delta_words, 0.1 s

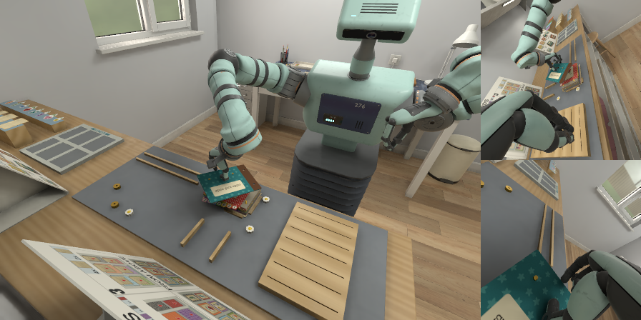R -55 428 521, 0 100 0, -52 0 85, 17, tips 14 19 91, 14 59 91, 5 38 53. L 366 293 478, 0 100 0, 100 0 6, 0, tips 12 -34 104, 18 -42 105, 4 -41 105. Base. Camera 1345, 1 58 81, 100 -2 0

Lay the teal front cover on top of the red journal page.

R right 7 down 1 away 6 cw 8 close 15t500511496i501490496m500500501 L right 0t501496499i500503499m500501500 B500500500
